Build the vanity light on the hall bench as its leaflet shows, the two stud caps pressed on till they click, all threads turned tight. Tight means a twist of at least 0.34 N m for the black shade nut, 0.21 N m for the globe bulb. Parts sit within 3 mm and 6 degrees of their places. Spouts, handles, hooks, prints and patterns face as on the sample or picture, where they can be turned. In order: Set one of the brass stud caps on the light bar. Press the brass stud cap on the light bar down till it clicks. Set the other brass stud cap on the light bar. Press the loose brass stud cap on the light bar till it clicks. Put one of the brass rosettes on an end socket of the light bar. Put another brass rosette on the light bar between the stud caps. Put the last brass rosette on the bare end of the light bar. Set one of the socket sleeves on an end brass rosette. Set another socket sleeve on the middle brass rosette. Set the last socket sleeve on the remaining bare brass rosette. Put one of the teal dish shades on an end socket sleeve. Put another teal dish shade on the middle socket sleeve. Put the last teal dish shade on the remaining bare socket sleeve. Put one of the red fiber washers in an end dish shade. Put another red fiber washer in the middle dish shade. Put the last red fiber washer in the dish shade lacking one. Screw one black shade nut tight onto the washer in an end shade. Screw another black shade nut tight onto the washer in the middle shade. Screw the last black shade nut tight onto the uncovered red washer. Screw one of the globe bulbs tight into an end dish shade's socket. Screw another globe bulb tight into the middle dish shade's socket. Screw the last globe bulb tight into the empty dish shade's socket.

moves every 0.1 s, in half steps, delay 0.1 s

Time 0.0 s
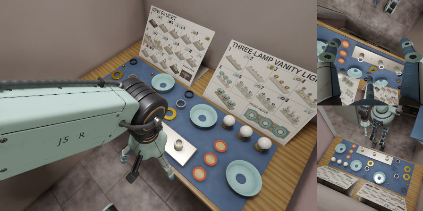C556 R490620289501600500434500575142t500418647i571541647m429541647e435513237

hold
B503501501
B511505502
B521511503
B532516505
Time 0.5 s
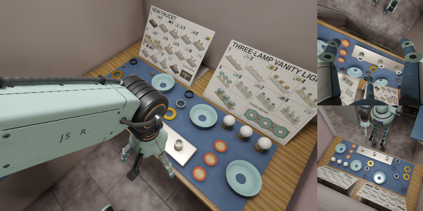C556 R491619293501600501434500575142t500418647i571541647m429541647e436513242

B542520507
B549524509
B555527510
B558528510
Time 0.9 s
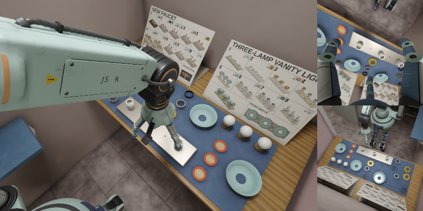C556 R498620316501600500432500573142t500418647i571541647m429541647e444513263

B559529510
B558528510
B555527510
B550525509
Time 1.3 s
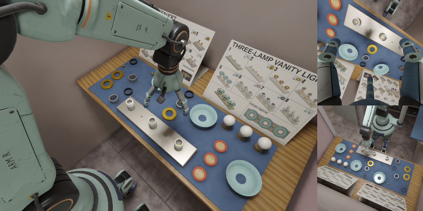C556 R506620345501600500430500571142t500418647i571541647m429541647e454513290

B543521508
B535517506
B526512504
B515507503
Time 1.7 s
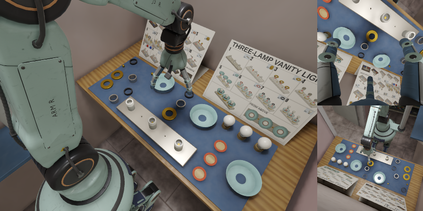C556 R510620363501600500428500570142t500418647i571541647m429541647e459513307

hold
hold
R494492508500496500500t500502500i498499500m502499500 B500500500
R491490528500492502500t500512500i490494500m510494500
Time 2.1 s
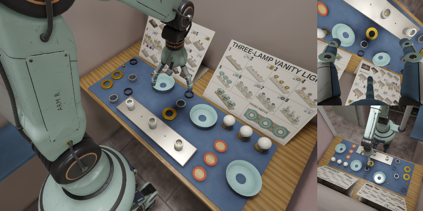C556 R509619365501600500427500569142t500419647i570541647m430541647e459513309

R486502547500488502500i490494500m510494500
R479518555500486500500t500510499i491495499m509495499
R477526557500486500500t500507499i491495499m509495499
R477530557500486500500t500506500i490495500m510495500
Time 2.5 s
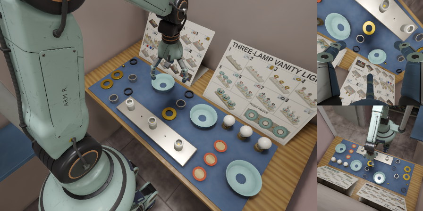C556 R506622376500600500421500561118t500432646i558533647m442533647e462516316

R479534559500486500500t500506500i489494500m511494500
R479536559502486500500t500506500i489494500m511494500
R477536557502486500500t500507500i490494500m510494500
R479536555502486500500t500508500i490494500m510494500
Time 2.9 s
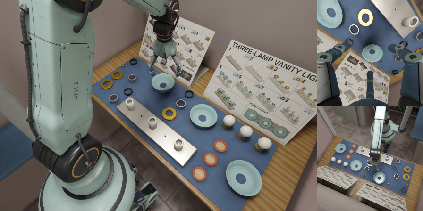C556 R501629389500600500415500552093t500440646i545526647m455526647e464520326

R479536555500484500500t500508500i490494500m510494500
R479536557500484500500t500509500i490494500m510494500
R479536557502486500500t500509500i490494500m510494500
R479538557502486500500t500512500i490494500m510494500
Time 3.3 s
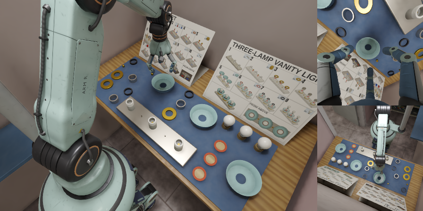C556 R496637402500600499409500542068t500451646i533519647m467519647e466527336

R479536555502486500500t500512500i490494500m510494500
R479538557502486500500t500512500i490494500m510494500
R477538557500486500500t500512500i494496500m506496500
R479538555500486500500t500512500i495497500m505497500
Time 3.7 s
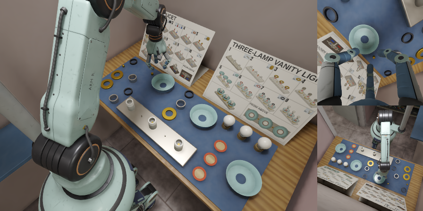C556 R492645414500600499405500533041t500466647i522513647m478513647e466535346

R479538555502484500500t500512500i496498500m504498500
R479540553502484500500t500503499i493496498m507496498
R479542553502486500500t500512494i480489490m520489490
R481544551502486500500t500504499i496498498m504498498
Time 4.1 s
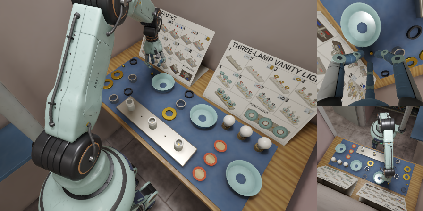C556 R488653424500600500403500523026t500475646i517510646m483510646e465542354

R484548545500488500500t500511497i491495495m509495495
R486552537500490500500t500495503i508504504m492504504
R491550524t500496503i509505505m491505505
R495542510t500495503
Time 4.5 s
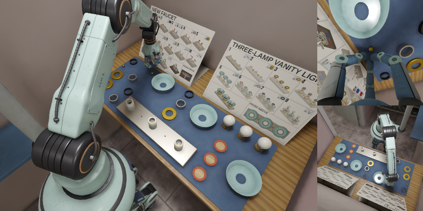C556 R484665434500600499401500514018t500480645i513508644m487508644e465556363

R500522500
Ri502501500m498501500
R500500500
hold
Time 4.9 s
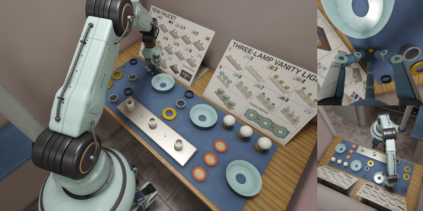C556 R484668434500600500401500514026t500478647i518510646m482510646e465557364

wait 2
R496534498
R494564496
R496556498
R498526500
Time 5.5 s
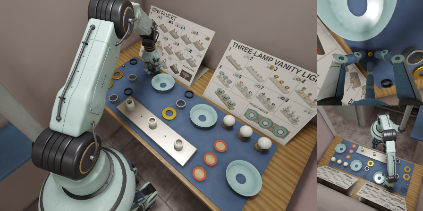C556 R484676433500600499401500514026t500478647i518510646m482510646e465562367

R500508498
R500502498
hold
hold
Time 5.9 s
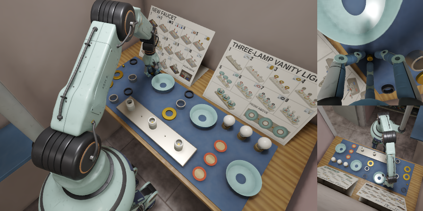C556 R484678433500600500401500514026t500478647i518510646m482510646e465563367

R500502500
R500506500
R500510500
R500500500
hold
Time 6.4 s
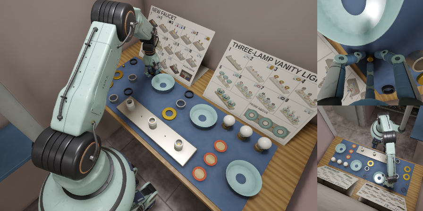C556 R484679433500600500401500515026t500479646i518510646m482511646e465563367

hold
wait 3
R500498502t500503500i498499500m502499500
R500498502502500500500t500505500i496498500m504498500
Rt500505500
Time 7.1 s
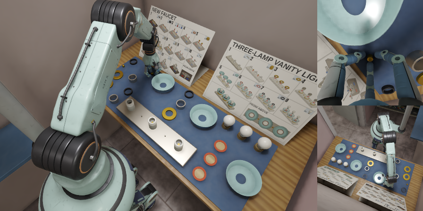C556 R484678434500600500401500514024t500480647i517510646m482510646e465563367

Rt500505500i496498500m504498500
Rt500505500i496498500m504498500
Ri496498500m504498500
Rt500502499i497498499m503498499
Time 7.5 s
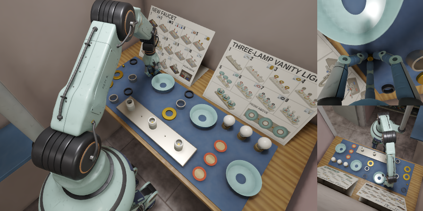C556 R484678434500600501401500514014t500486647i513508647m487508646e465563367

Rt500504498i494496497m505497497
hold
Rt500506498i494496497m506497497
R500496500t500507497i492496496m507496497
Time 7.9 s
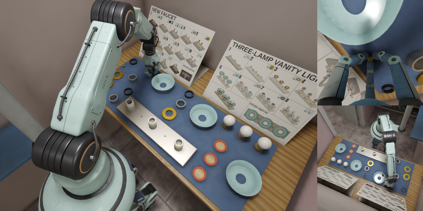C556 R484678434500600501401500514011t500487646i512507646m488507646e465563367

R500482500t500510495i487493493m512493494
R500464496t500511495i486492492m513492493
R497442476t500510495
R493428452
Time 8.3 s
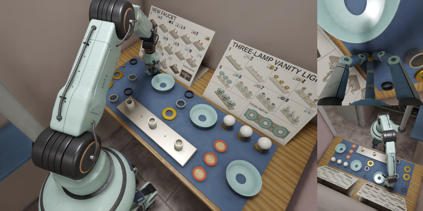C556 R484673433500600501401500514010t500489646i512507646m488507646e465556364

R490438423t500509495m513493493
R487460403498502500500i487493493
R486476393498504500500t500508496m512494494
R486486393498504502500
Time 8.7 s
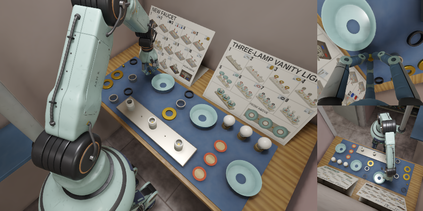C556 R481662415500600501401500515010t500489646i512507646m488507646e463539351

R486492391498504502500m512494493
R486496391498504500500
R486496391498504500500
R486496391
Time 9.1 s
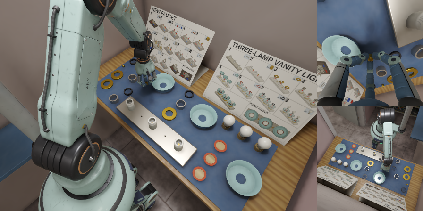C556 R478660392500600501402500518010t500488646i512507646m488507646e462528339

R486498389498504500500
R486500391
R486504393498504500500
R485510403498504500500
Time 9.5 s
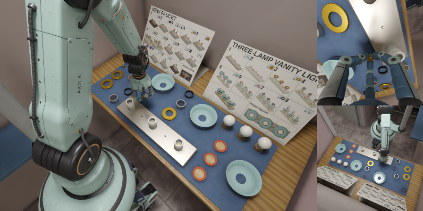C556 R474660368500600501402500521010t500488646i512507646m488507646e460520327

R490520431
R496524462500502502500
R499516486
hold
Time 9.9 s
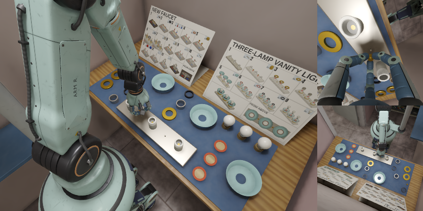C556 R473664355500600501403499523010t500488646i512507646m488507646e462520326

hold
R500500500
hold
hold
R500504500
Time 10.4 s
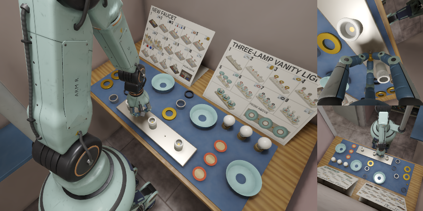C556 R473664355499600501403499523010t500488646i512507646m488507646e462520326

R500508500
R500510502
R500510502m512495493
R498512500
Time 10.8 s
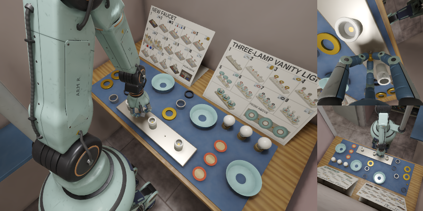C556 R472666355499600501403499523010t500488646i512507646m488507646e463521328

R498512500498500498500
R500510500
R500510500t500509496i486493492m513494493
R500512500
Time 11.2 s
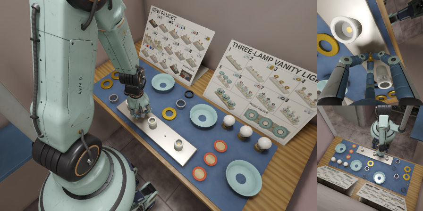C556 R472669355500600500403500523010t500488646i512507646m489507646e463523331

R498512500
R498510500
R500510500t500508496m512494494
R500512500i487494492
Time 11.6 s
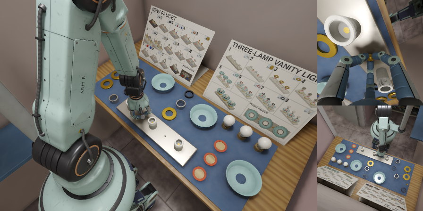C556 R472671355500600500403500523010t500489646i512507646m489507646e464525333

R500508500t500507496i487494493m511494494
hold
R500500500
Rt500509496i486494493m514493493
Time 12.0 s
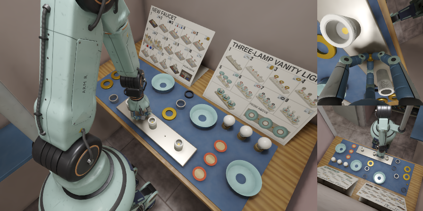C556 R472672355500600500403500523010t500488646i511507646m488507646e465525334

Rt500508496i488494493m512494493
Rt500503499i495497498m505498498
Rt500499500i501500500m499500500
Rt500497500i502501500m497501500
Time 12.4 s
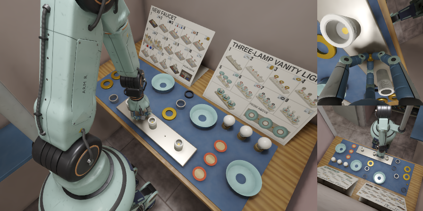C556 R472672355500600500403500523011t500487646i512507646m488508646e465525334

Rt500496500i503502500m496502500
hold
Rt500497500m499501500
Rt500498500i501501500
Rt500498500i501501500m499500500
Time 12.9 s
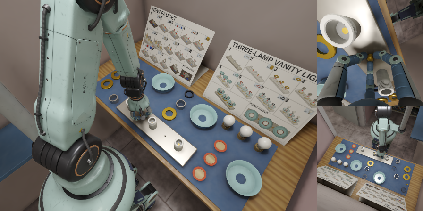C556 R472672355500600500403500523019t500483646i515509646m484509646e465525334

R500488500i501501500
R500474500t500499500
R498478500
hold
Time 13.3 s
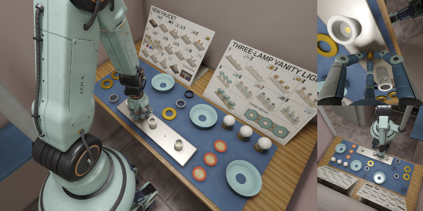C556 R472668355500600500403500523021t500481646i516509646m483509646e463523331

hold
R500500500
Rt500503500i497498500m503499500
Rt500505500i496498500m504498500
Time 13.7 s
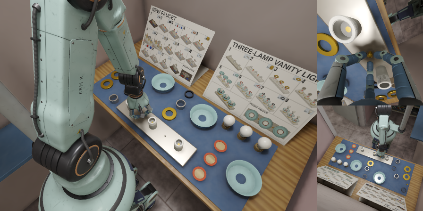C556 R472668355500600500403500523021t500482646i516509646m484509646e463523331

Ri496498500m504498500
Rt500505500i496497500m504498500
Rt500505500i496497500m504498500
Rt500505500i496497500m504498500
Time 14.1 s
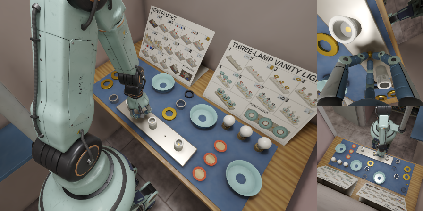C556 R472668355500600500403500523009t500488647i511506647m488507647e463523331

Rt500505500i495498500m504497500
Rt500505500i495498500m504497500
Rt500505500i495497500m504497500
R500502500m505497500
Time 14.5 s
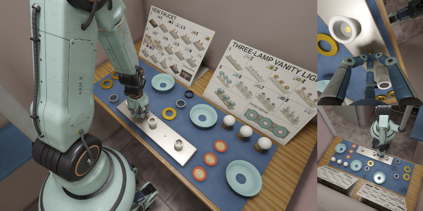C556 R472668355500600500403500523000t500493647i507505648m492504647e463523331

R500504500t500504498i494496497m505497497
R502510500t500506497i493495496m507496496
R500514500t500507496i491494495m508496495
R500518500t500508496i490494494m509495495
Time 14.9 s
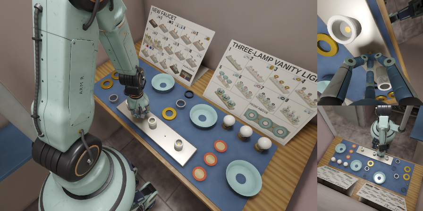C556 R472669355500600500403500523000t500494647i506504648m493504647e463523332

R500522498
R502522498
hold
hold
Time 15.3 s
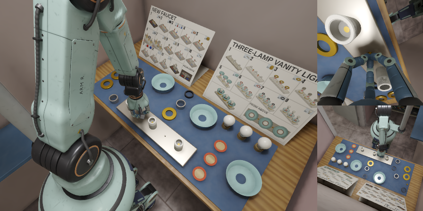C556 R472670355501600501403500523000t500493647i507504648m493504646e464524332

R502504498t500507497i491494495m508495497
R502482500t500500499i498498497m502499499
R497448510t500489500i508504499m493504500
R491418522500502500500t500485500i512507499m488507500
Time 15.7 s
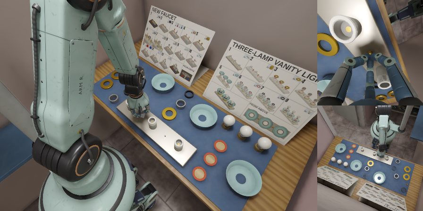C556 R472665356500600500403500523002t500491647i508504647m492505646e461520327

R482420547500508500500t500487500
R474440571500516500500i507504500
R469468591498524500500
R467490598500528502500
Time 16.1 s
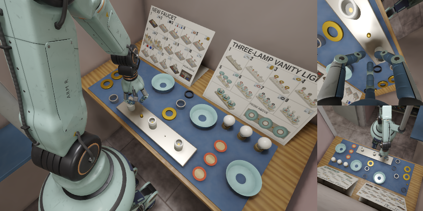C556 R467651370501600500406501534027t500478647i518511646m482511647e455517323

R465508598500530502500
R465516596500530500500
R465522598502530500500
R465524598502530500500
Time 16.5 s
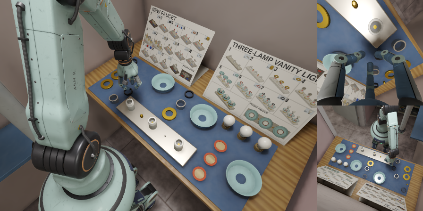C556 R459654391501600499416501554027t500478647i518511646m481511647e453524337

R465524598502530500500
R467524596502530500500
R467524596502530500500
R465524596502528500500
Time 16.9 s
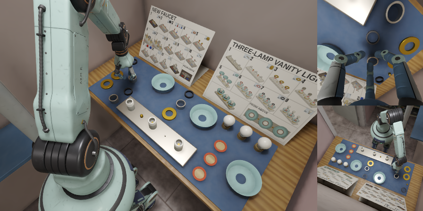C556 R452659412501600499430501572027t500478647i518511646m481511647e449535351

R465524598502530500500
R465524596502530500500
R465524596502530500500
R465526596502530500500
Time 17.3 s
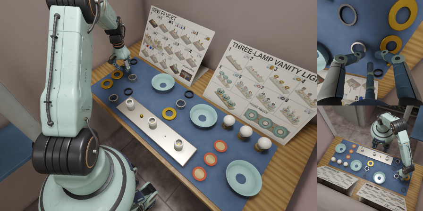C556 R444664434501600499448501586027t500478647i518511646m481511647e445550364

R467532594502530500500
R469536589502528500500
R479534565502524500500
R488528539502520500500
